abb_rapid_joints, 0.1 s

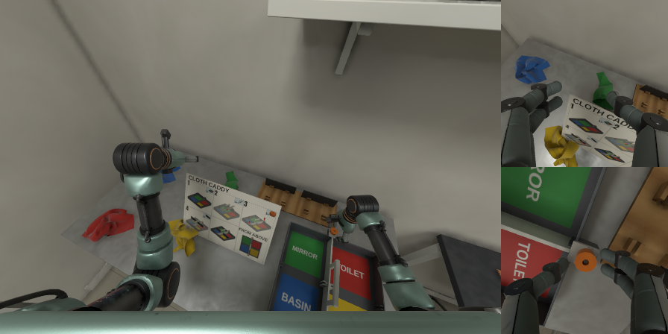R joints -3 26 96 26 -93 0, 405 -377 876, 0 0 -100, 100 5 0, 41, tips 0 -29 146, 12 29 147, -12 29 147. L joints 16 0 132 0 -104 90, 545 237 1192, 69 0 -72, 0 -100 0, 59, tips 0 39 146, 12 -38 147, -12 -38 147. Torso joints 861. Base. Head 0 49. Camera 131 -1 1620, 66 0 -75, 0 -100 0
T_ROB_R: MoveAbsJ [-2.5,26.0,96.3,26.0,-93.2,-0.4], vmax, fine, tool0;
T_ROB_R: g_MoveTo 40.9;
T_ROB_R: Set_thumb [0.0,-29.5,145.7];
T_ROB_R: Set_index [11.5,28.5,146.8];
T_ROB_R: Set_middle [-11.5,28.5,146.7];
T_ROB_L: MoveAbsJ [16.0,0.3,131.8,0.3,-103.9,90.1], vmax, fine, tool0;
T_ROB_L: g_MoveTo 59.4;
T_ROB_L: Set_thumb [0.0,38.7,145.8];
T_ROB_L: Set_index [11.5,-37.9,146.7];
T_ROB_L: Set_middle [-11.5,-37.9,146.7];
Set_torso [861.0];
Set_base [0.0,0.0,0.0];
Set_head [0.0,48.6];

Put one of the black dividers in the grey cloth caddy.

T_ROB_R: MoveAbsJ [-2.6,26.9,97.8,26.8,-94.4,0.4], vmax, fine, tool0;
T_ROB_R: g_MoveTo 34.0;
T_ROB_R: Set_thumb [0.0,-23.5,145.7];
T_ROB_R: Set_index [11.5,23.5,146.8];
T_ROB_R: Set_middle [-11.5,23.5,146.7];
T_ROB_L: MoveAbsJ [15.9,0.2,131.8,0.3,-103.8,90.1], vmax, fine, tool0;
T_ROB_L: g_MoveTo 60.1;
T_ROB_L: Set_thumb [0.0,38.2,145.8];
T_ROB_L: Set_index [11.5,-38.2,146.7];
T_ROB_L: Set_middle [-11.5,-38.2,146.7];
Set_base [-0.2,-0.1,0.0];
